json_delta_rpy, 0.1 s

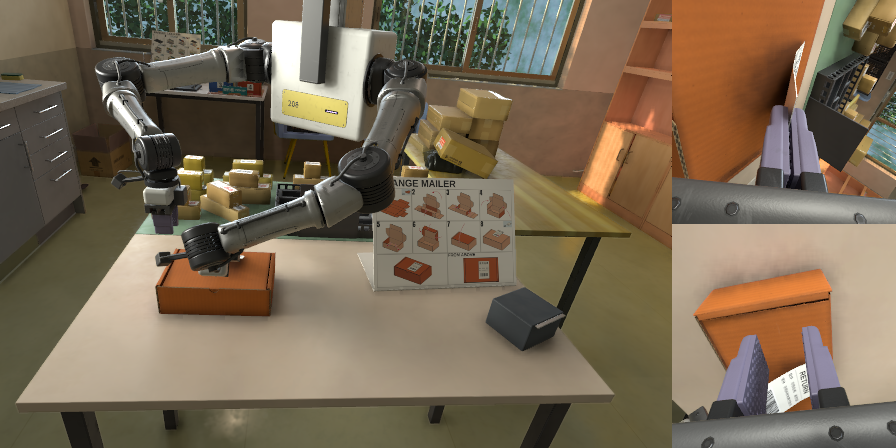R 507 -125 973, 0 0 -100, -85 -53 0, 30. L 489 22 932, -67 -42 -61, -52 -33 79, 0. Base. Camera 1077 580 1436, -80 -39 -45, -47 88 9

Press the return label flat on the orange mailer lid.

{"right": {"position": {"x": -4.2, "y": 5.3, "z": -6.5}, "grip": 0.20}, "left": {"position": {"x": 2.5, "y": 2.1, "z": -8.8}}}
